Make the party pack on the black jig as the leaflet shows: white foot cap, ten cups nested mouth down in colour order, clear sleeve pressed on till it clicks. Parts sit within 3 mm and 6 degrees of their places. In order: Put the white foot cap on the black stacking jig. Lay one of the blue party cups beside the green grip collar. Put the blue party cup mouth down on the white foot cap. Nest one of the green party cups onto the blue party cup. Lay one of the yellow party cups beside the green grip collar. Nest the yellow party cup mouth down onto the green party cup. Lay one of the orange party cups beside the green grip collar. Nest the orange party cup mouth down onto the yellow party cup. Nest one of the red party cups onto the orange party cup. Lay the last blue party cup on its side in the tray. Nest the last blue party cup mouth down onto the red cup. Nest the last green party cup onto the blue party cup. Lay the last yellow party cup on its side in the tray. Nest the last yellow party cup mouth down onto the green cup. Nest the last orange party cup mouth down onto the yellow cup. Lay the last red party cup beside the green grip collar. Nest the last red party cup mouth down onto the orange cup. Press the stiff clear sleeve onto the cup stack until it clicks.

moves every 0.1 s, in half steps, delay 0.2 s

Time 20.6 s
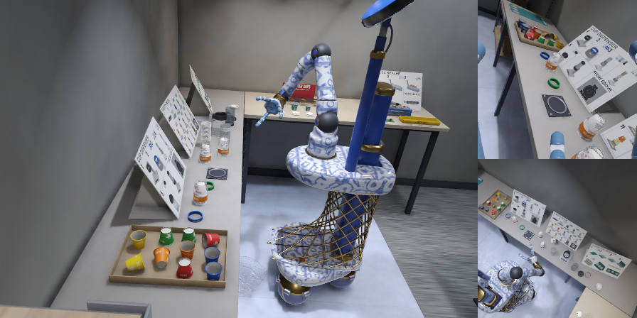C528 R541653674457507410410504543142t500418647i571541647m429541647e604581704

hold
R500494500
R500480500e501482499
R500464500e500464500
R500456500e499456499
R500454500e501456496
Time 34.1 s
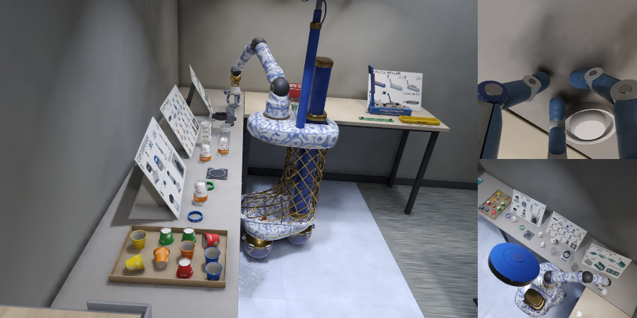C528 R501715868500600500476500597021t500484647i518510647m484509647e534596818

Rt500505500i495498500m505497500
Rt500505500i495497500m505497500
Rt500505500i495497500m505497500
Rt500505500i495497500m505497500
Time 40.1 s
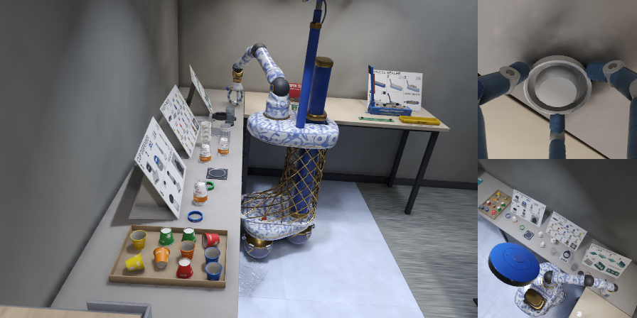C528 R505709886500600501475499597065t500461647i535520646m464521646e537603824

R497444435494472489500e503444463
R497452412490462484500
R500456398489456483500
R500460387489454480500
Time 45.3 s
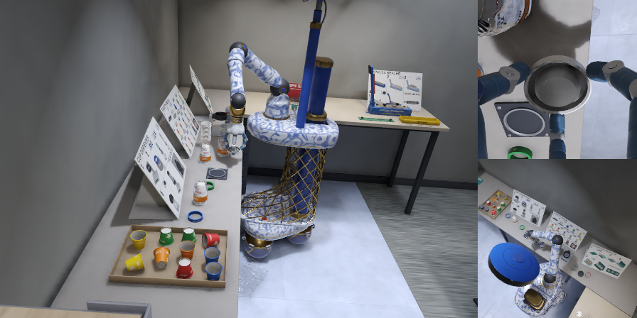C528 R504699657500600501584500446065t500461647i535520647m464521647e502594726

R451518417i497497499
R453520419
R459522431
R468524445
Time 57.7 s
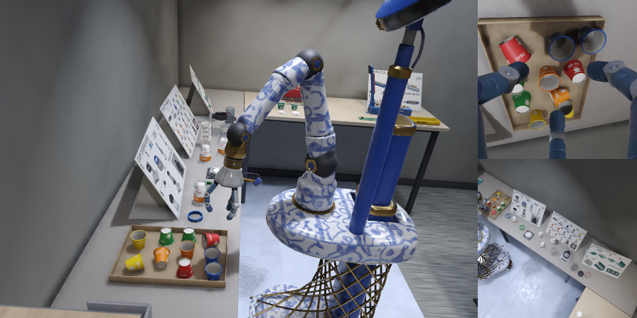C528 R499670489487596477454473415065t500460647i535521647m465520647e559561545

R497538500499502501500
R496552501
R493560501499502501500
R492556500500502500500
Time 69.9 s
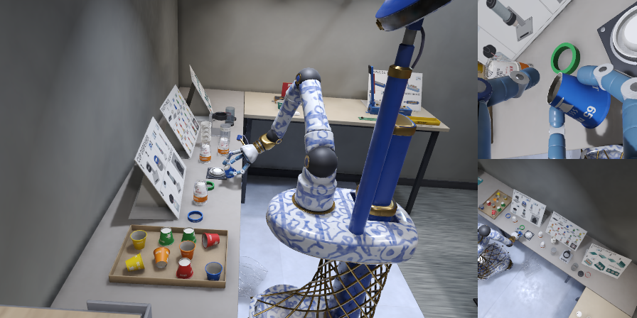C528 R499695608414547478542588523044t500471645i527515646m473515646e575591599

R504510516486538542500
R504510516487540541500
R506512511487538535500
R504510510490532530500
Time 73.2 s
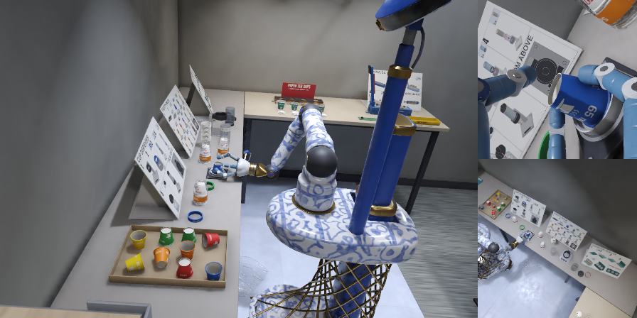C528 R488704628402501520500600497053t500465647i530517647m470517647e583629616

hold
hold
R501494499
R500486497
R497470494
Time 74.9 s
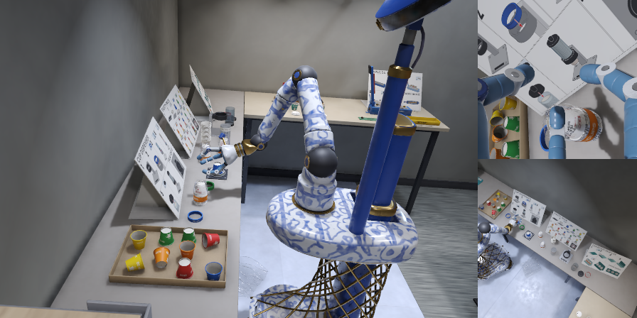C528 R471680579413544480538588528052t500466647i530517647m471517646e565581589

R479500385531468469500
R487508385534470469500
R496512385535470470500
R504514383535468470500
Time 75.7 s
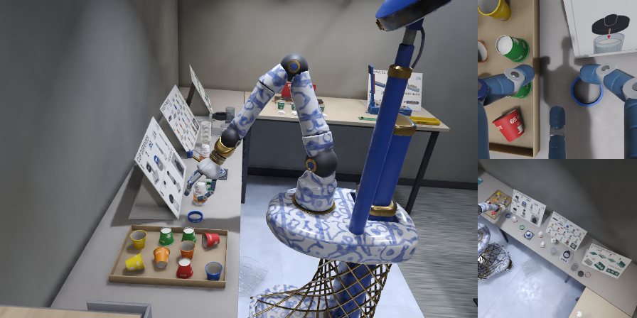C528 R470686528454587482541538583052t500466647i530517647m471517646e548569561

R523510407524476482500e451514462
R517506435516482487500
R511502463510490493500
R506500483
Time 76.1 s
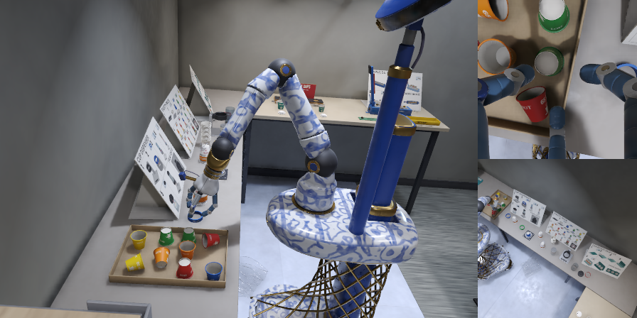C528 R475688509470595492528517595052t500466647i530517647m471517646e538573555

R501500493501498499500
hold
hold
R499508501
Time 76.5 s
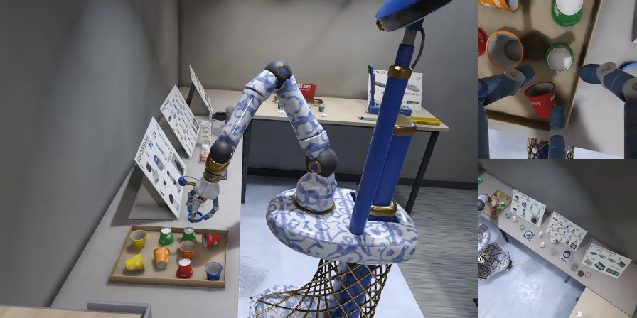C528 R476688506471596493526514596052t500466647i530517647m471517646e536573554

R496520501
R490538501
R487552499
R484558499
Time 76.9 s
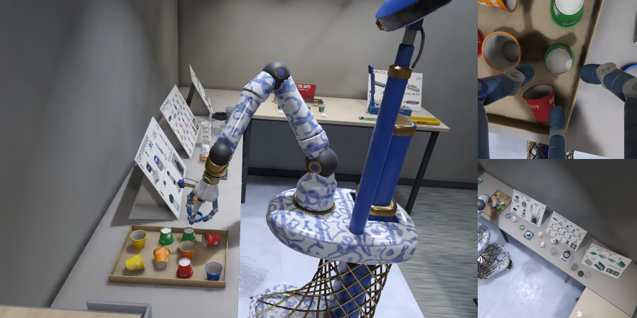C528 R475693507472596493526515595052t500466647i530517647m471517646e533575554

R484558499
R486548497
R490536499t500503500i497499500m502499500
R496522499t500508500i492496500m507496500
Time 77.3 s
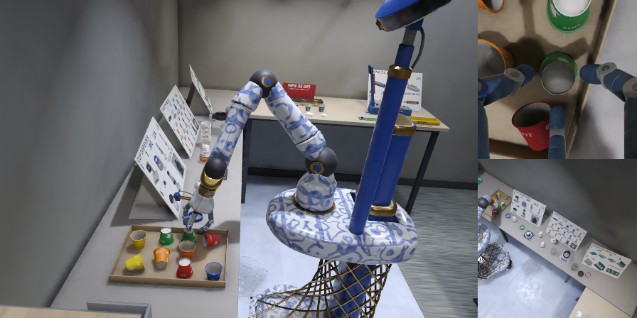C528 R472705506472596493526515595052t500466647i530517647m471517646e523582551

R497510500t500501500i498499500m502499500
Rt500503499i496498499m504498499
R499500499t500504500i496498500m503498500
Rm504498500
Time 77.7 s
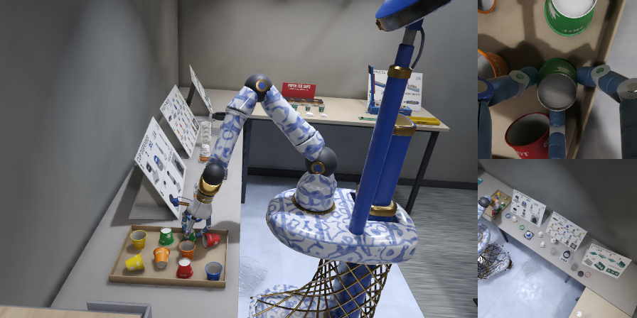C528 R471708506471596493526515595042t500471646i525514646m475514646e521584550

Rt500500499i499499500m501500500
Rt500501499i497498498m503498499
hold
hold
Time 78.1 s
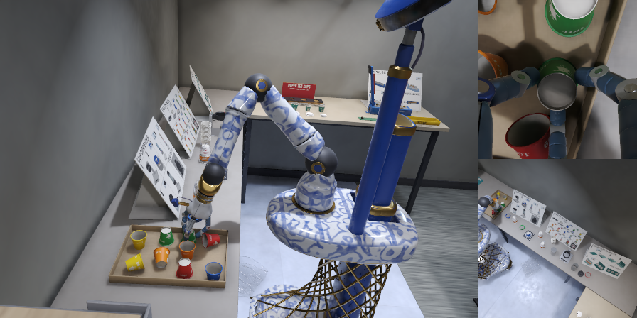C528 R471708506471596493526515595040t500471646i524514647m476514647e521584550

R501494501m502499499
R501484501
R504468501
R507454504
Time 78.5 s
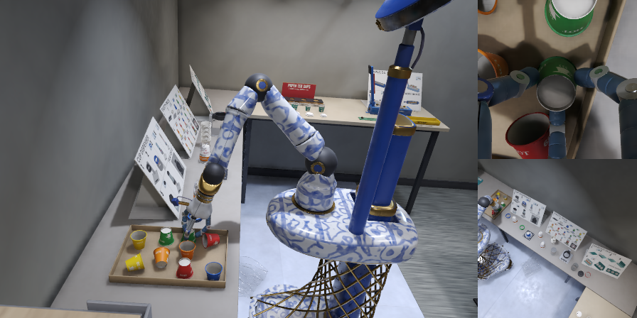C528 R471706506471596493526515595039t500471646i523514646m476514646e522583550

R511444517501504499500
R518442535503510497500
R530452561504518496500
R537466585507526493500
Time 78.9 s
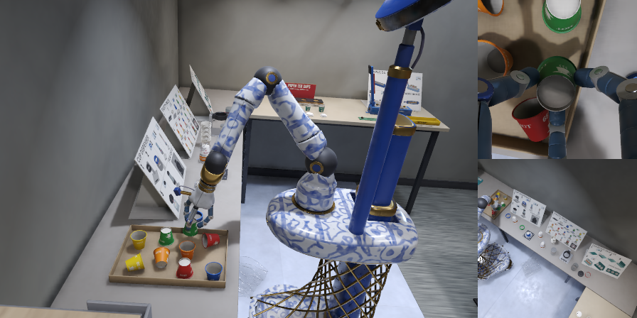C528 R475694512472596496531513594039t500471646i523514646m476514646e531576553

R544480600507530490500
R549490609508532489500
R551496613508532489500
R548500616510534490500
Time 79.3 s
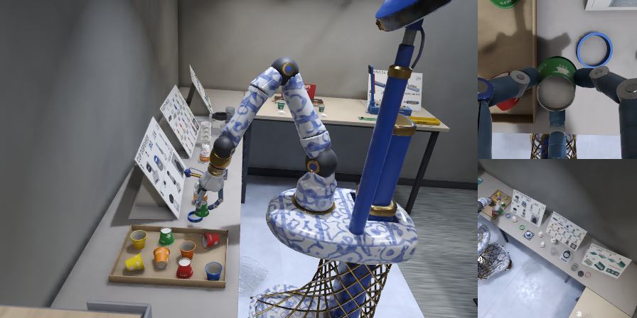C528 R483690531477597505549507587039t500471646i523514646m476514646e545569556

R541500617508534492500i499498500
R535500620507534493500
R527500623504534496500
R517500624503534500500t500503499i498498499m502498499e523506537
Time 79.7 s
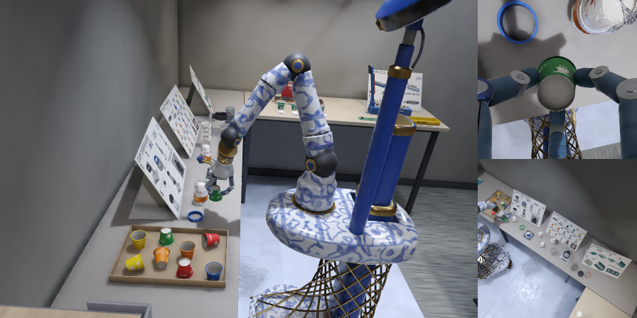C528 R493690560486598516572499570039t500472646i524513646m476514646e553567560

R503498624503532506500e518512541
R490498623501532510500
R479498623501530513500
R472500619501528516500
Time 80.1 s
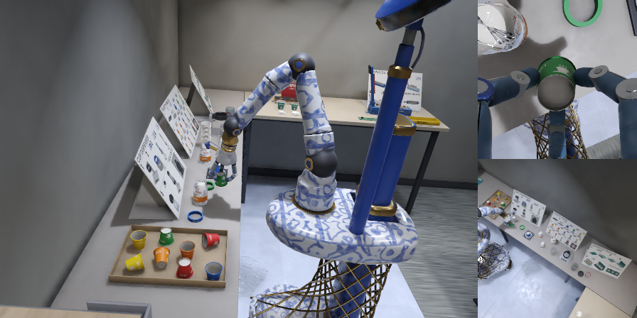C528 R493690583487597518585502552038t500472646i523513646m476513646e558569569

R469502607501526516500
R472502590501520516500
R479502564503514511500
R489500540503508508500
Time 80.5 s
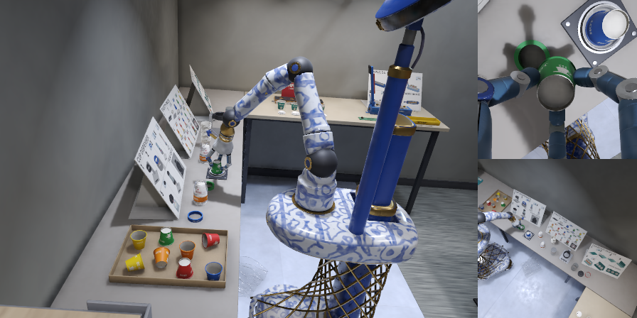C528 R487690606480596521593511535038t500472646i523513646m476513646e558575579

R493500518501504504500
hold
hold
hold
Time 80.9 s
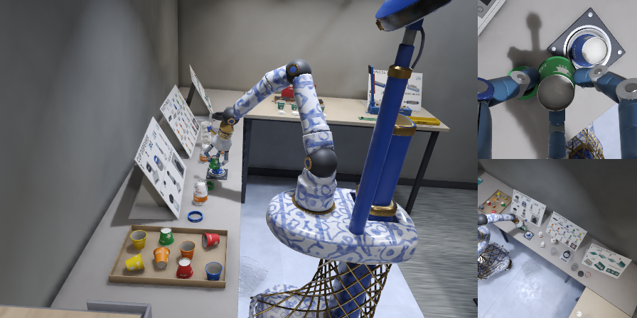C528 R485690612478595522594514531038t500472646i523513646m477513646e558577581

R501498507
R503498520499500499500
R506500537496500496500
R508500554493500493500
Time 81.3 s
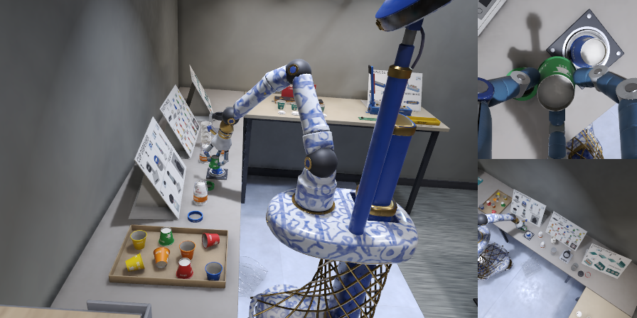C528 R485690614478595522594514531038t500472646i523513646m477513646e558577582

R510504558493500493500
R508510551493500493500
R506522534
R503534517499500499500
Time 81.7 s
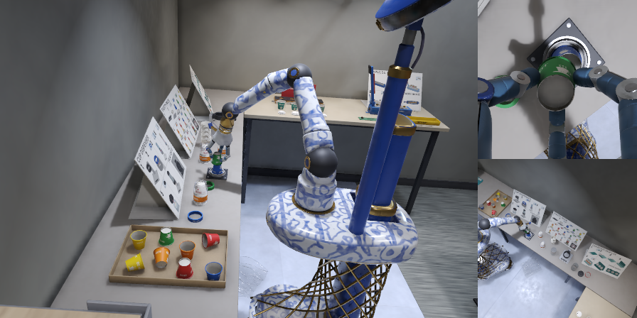C528 R487692626484597516594511531038t500472646i523513646m477513646e561584591

R501540507
R500542503
R499538499
R500528500i498499500m501499500
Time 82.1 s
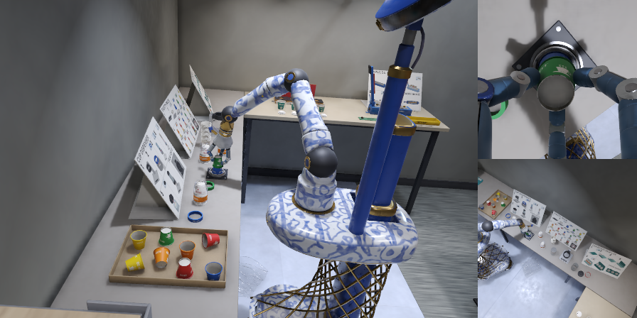C528 R488700627484598516595510531038t500472646i523513646m477513646e558589595

R500518500t500501500i499500500
R500510500t500499500i501500500m499500500
Rt500498500i501500500m499501500
Rt500498500i502501500m498501500
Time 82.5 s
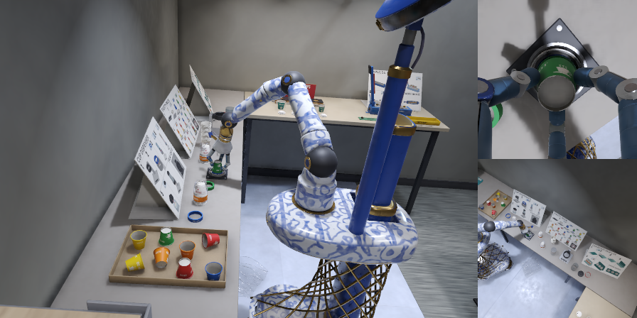C528 R488704627484597516595510531039t500472646i524514646m476513646e557591596

Rt500498500m498501500
Rt500499500i502501500
Rt500499500i502501500m498501500
Ri502501500
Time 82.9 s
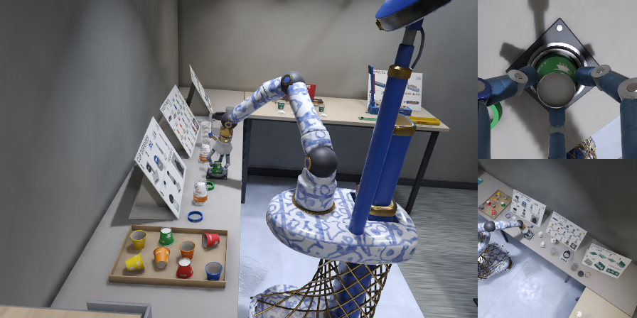C528 R488704627484597516595510531045t500469646i526515646m474515646e557591596

hold
R500494500i501501500
R500486500t500499500m499501500
R499470496499502499500
R497456489499504499500t500497500i503502500m497502500
R486446469499510501500t500491500i508504500m493505500
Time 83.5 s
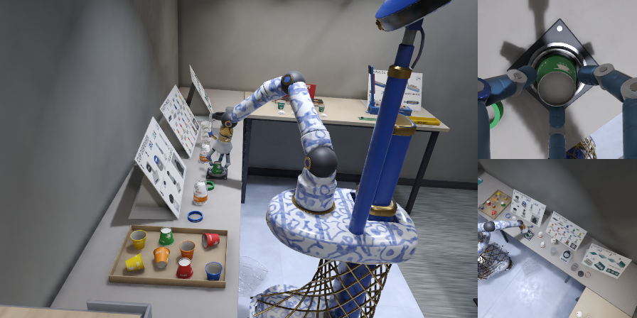C528 R488702627484597516595510531047t500468646i528516646m472516646e558590595

R476444448497518503500i507504500
R463452424496528501500
R456462405494534503500
R455468395493536504500
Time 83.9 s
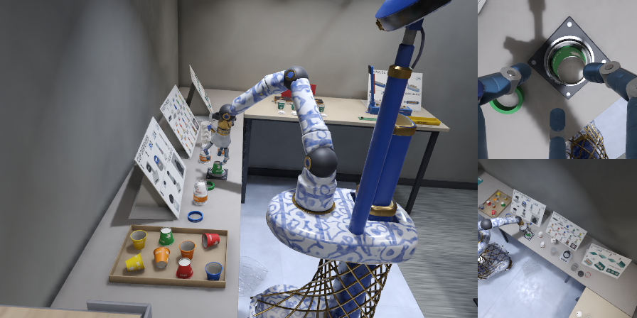C528 R484691619485598516597512520063t500460646i534520647m466520646e556582586

R456472391493536507500
R456478388493536507500
R458484387492536508500
R459488385490534510500
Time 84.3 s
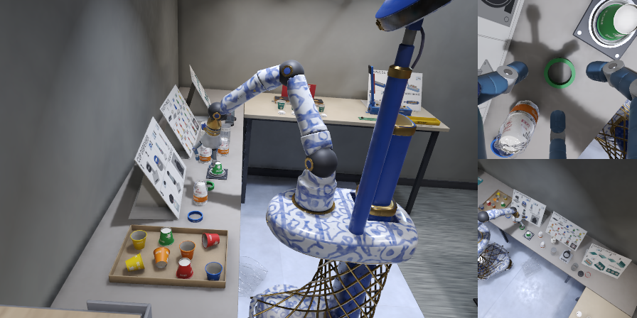C528 R474684595486598517598516492065t500459646i535520647m465521646e548576573

R460492384490532510500
R463498384490532510500
R465502385489530511500
R466504384489530511500
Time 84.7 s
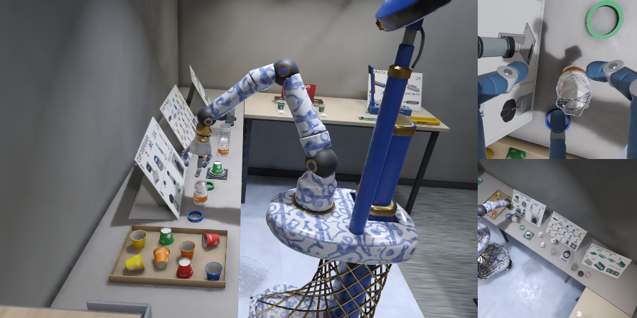C528 R465682570484598515592521466065t500459646i535520647m465521646e541573562

R468506385489530511500
R466508384487530513500
R466510384484528513500
R465512385484528513500
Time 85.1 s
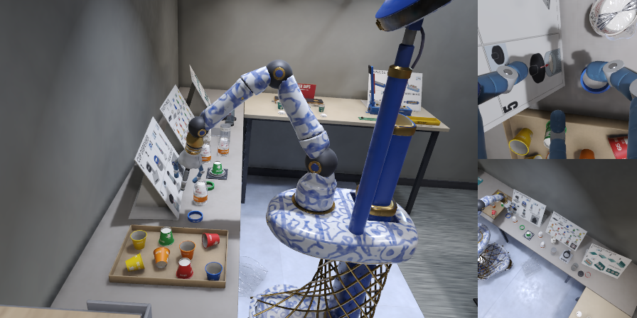C528 R458683545479597512579524444065t500459646i535520647m465521646e534574551

R462512385483528514500
R462512385483528514500
R463514390483526514500
R465512400483522514500
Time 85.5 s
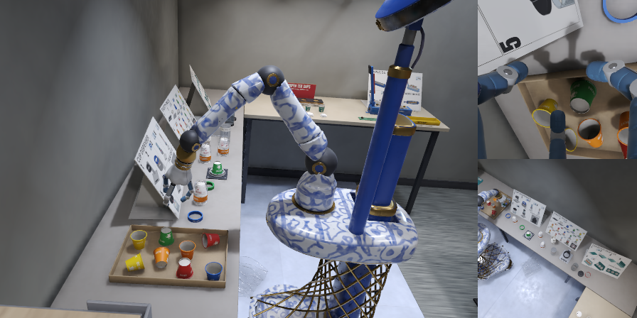C528 R450686519472596507562524425065t500459646i535520647m465521646e526577539

R470510414484518513500
R479508439489514508500
R489504466493508504500
R494502486
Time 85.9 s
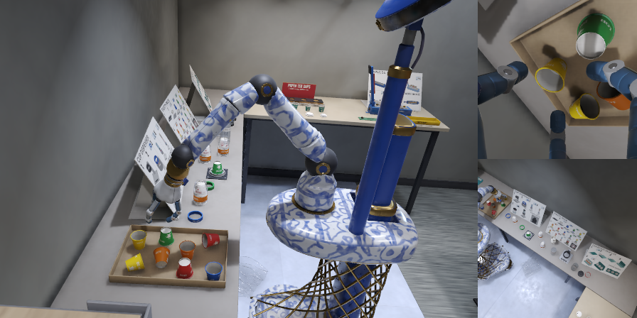C528 R442689497464593502545520413065t500459646i535520647m465521646e521581528

R499500496499500501500
hold
hold
hold
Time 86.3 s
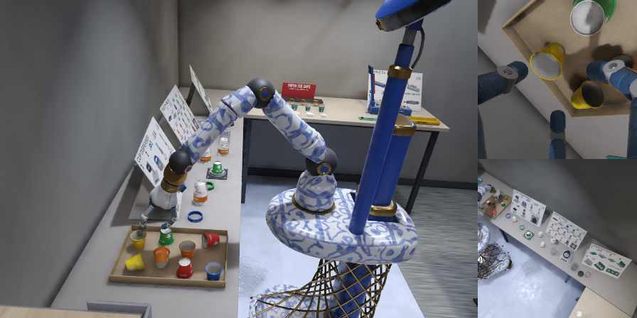C528 R441689495463593501544519412065t500459646i535520647m465521646e521582527

hold
R501500501
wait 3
R497508500
R493520499
R484536499
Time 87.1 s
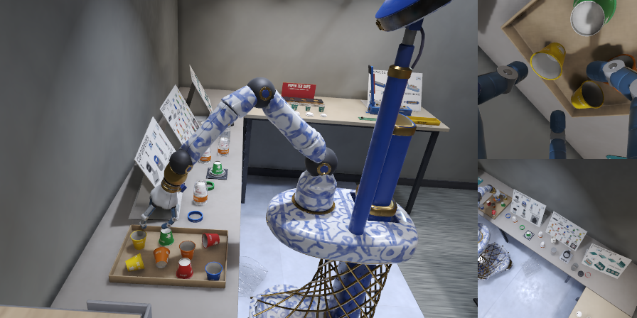C528 R441690495463593501544519412065t500459646i535520647m465521646e520582527

R480550500
R477556500
R477556497
R482548499
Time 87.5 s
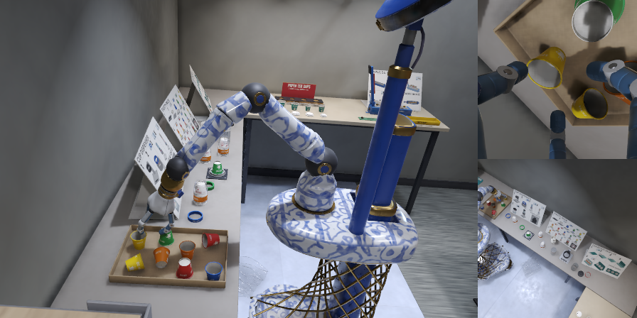C528 R437700495463593501544518412065t500459646i535520647m465521646e514589525

R487534501t500502500i498499500m501498500
R492520500t500508500i493496500m506496500
R496510501t500501500i498499500m501499500
R499504501t500502500i496498499m504498500
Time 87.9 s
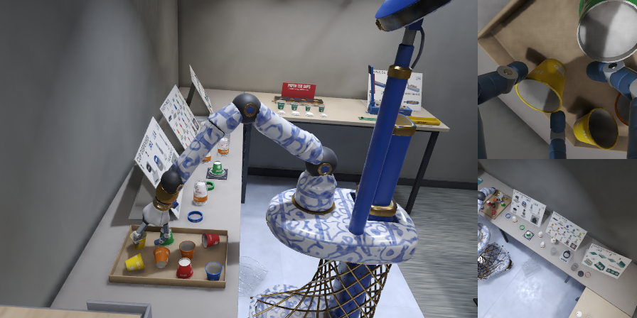C528 R434708495463593501544518412060t500462646i533519647m467519646e510595524

Ri497498500m499500500
Rt500500501i496498500
Rt500499500i496498500
Rt500503499m504498499
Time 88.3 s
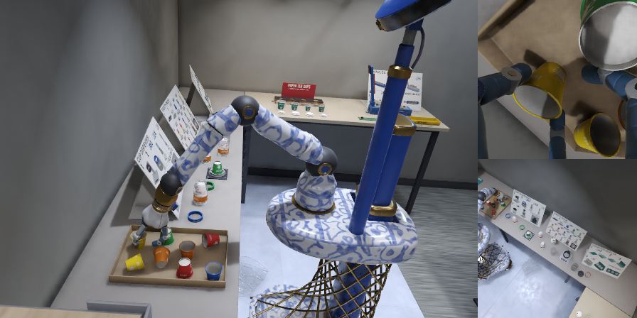C528 R434709495463593501544519412055t500463646i529517646m468518646e510596524

Rt500504499i498499499
Rt500502500i499500500m501500500
Rt500502500i497498500m501498500
R500498500
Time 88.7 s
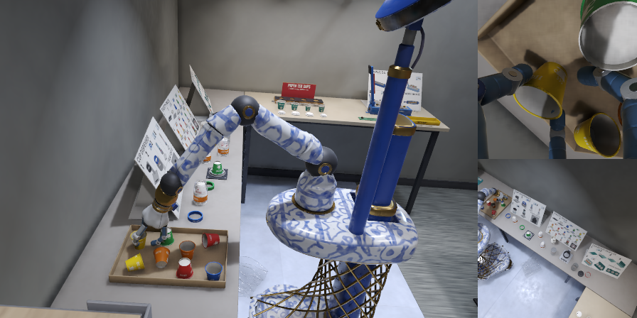C528 R434709495463593501544519412051t500465646i526515646m470518646e510596524

R500492500t500502500m503497500
R503484500t500503500i498499500
R506468500
R508452503t500504499i498499499m503497499
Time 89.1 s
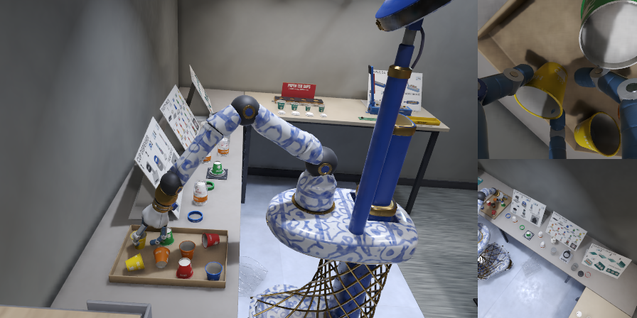C528 R434707495463593501544519412048t500465647i523513646m470518646e511595524

R520442514504496499500
R530438530511492497500
R547446550523484494500
R561456569530478490500
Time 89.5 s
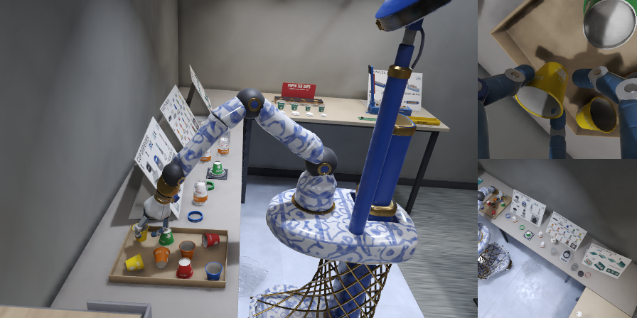C528 R437697497463593502546521414046t500466646i522513645m470518646e517586527

R573470579534474486500
R583482583537472483500
R589492581538470479500
R593498579538470476500
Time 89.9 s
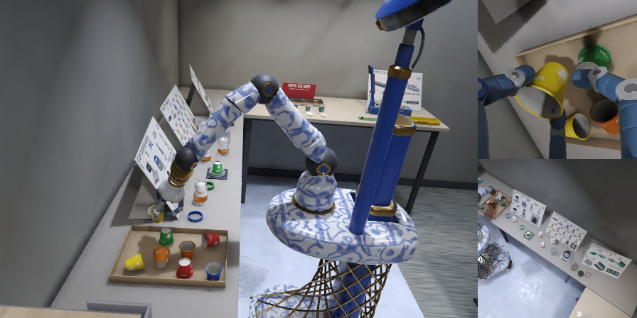C528 R454688515469593519565536432045t500467646i521513645m471518646e528575531

R596504579537470472500
R593506579535472470500
R589506586534474469500
R585506591531476466500
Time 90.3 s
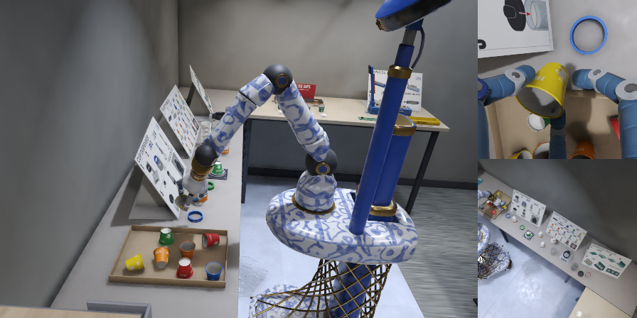C528 R472688531478591535582537456045t500467646i521513645m471517646e536570533

R578506595530478465500
R573506599530478465500
R565506605530478462500
R554508605530478462500
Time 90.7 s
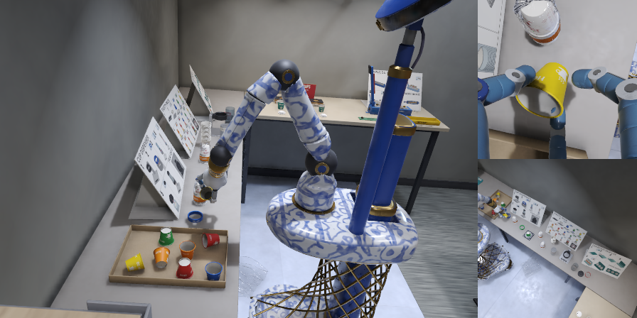C528 R492689554493584554597520483045t500467646i521513645m471517646e539568535

R538512600528476460500
R527516595530474459500
R513520586530470459500
R501522575530468462500
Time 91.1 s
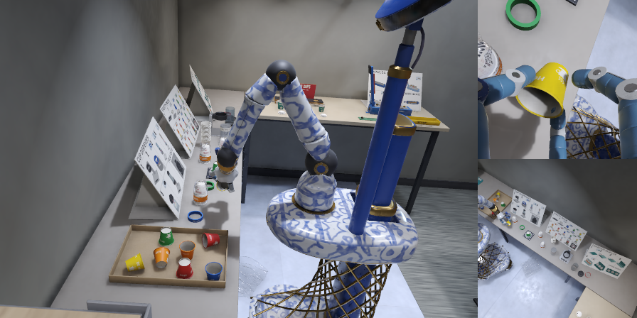C528 R501690574503574568600496500045t500467646i521513645m471517646e533572540

R493528561525468466500
R487536547521470470500
R487546533516476479500
R490550518511484489500
